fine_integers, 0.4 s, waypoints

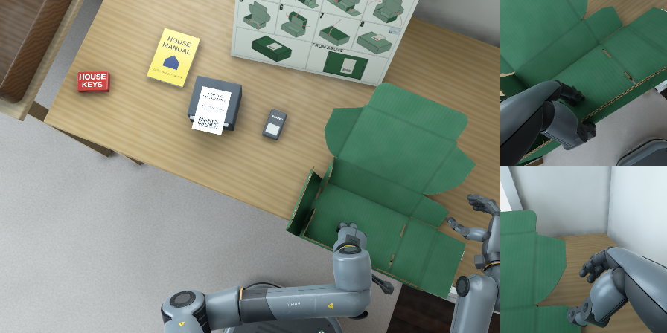R 624 -207 846, 33 57 -75, 90 -42 8, 55, tips 17 11 124, 27 82 125, 6 82 125, -16 83 121. L 421 12 801, -37 -6 -93, -93 2 37, 54, tips 24 -37 121, 29 -106 123, 6 -109 124, -18 -107 121. Base. Camera 378 253 1888, 15 6 -99, 37 -93 0
62402,-20672,84570,-22403,-14802,-9010,5488,1671,1102,12362,2679,8242,12467,560,8239,12477,-1582,8300,12077,42070,1235,80118,19858,-19954,-3181,5358,2418,-3745,12104,2909,-10622,12311,560,-10883,12368,-1804,-10747,12074,0,0,0

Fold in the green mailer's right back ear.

70475,-21034,82214,-22575,-14511,-9155,5516,1632,1145,12362,2688,8190,12479,560,8234,12482,-1591,8310,12155,41907,1285,79204,19606,-19723,-3474,5296,2449,-4128,11981,2886,-10604,12317,560,-11576,12302,-1775,-10729,12079,-1,0,3
